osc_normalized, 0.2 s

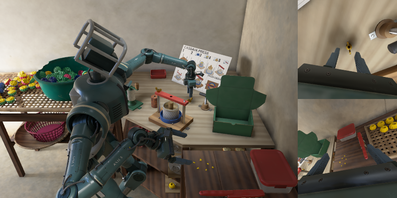R 465 -261 293, 82 33 -48, 21 -94 -28, 110. L 455 537 65, 0 0 -100, 29 -96 0, 44. Base. Camera 482 -1002 986, -17 83 -53, 98 18 -4

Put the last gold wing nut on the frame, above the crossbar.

[0.000, 0.000, 0.000, 0.000, 0.000, 0.000, -1.00, 0.005, 0.033, -0.063, -0.002, 0.001, 0.089, 0.20, 0.000, 0.000, 0.000]
